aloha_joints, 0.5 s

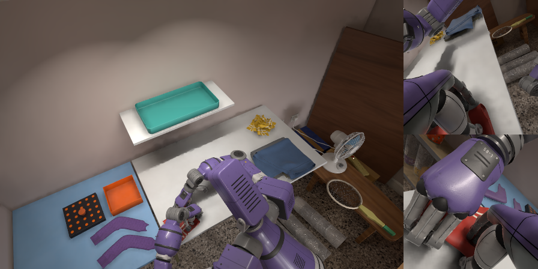R joints 109 36 -70 109 82 -66 -11, 504 5 17, 6 -1 -100, 20 98 1, 33, tips 15 24 124, 21 72 125, 4 71 125, -13 71 122. L joints 108 43 -69 118 99 -72 -28, 412 28 18, -4 1 -100, 17 99 0, 35, tips 15 -21 124, 21 -71 125, 4 -71 125, -13 -71 121. Torso joints 238. Base. Camera 45 470 1329, 38 -56 -74, -85 -53 -3
[1.877, 0.744, -1.199, 2.063, 1.733, -1.250, -0.489, 0.36, 0.015, -0.021, 0.124, 0.021, -0.071, 0.125, 0.004, -0.071, 0.125, -0.013, -0.071, 0.121, 1.908, 0.623, -1.219, 1.899, 1.426, -1.147, -0.187, 0.34, 0.015, 0.024, 0.124, 0.021, 0.072, 0.125, 0.004, 0.071, 0.125, -0.013, 0.071, 0.122, 0.238, 0.000, 0.000, 0.000]

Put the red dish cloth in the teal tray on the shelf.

[1.870, 0.760, -1.193, 2.063, 1.743, -1.251, -0.507, 0.21, 0.015, -0.027, 0.124, 0.021, -0.062, 0.125, 0.004, -0.060, 0.126, -0.013, -0.062, 0.121, 1.910, 0.605, -1.225, 1.887, 1.417, -1.151, -0.180, 0.18, 0.015, 0.031, 0.124, 0.021, 0.063, 0.125, 0.004, 0.062, 0.125, -0.013, 0.062, 0.122, 0.238, 0.000, 0.000, 0.000]
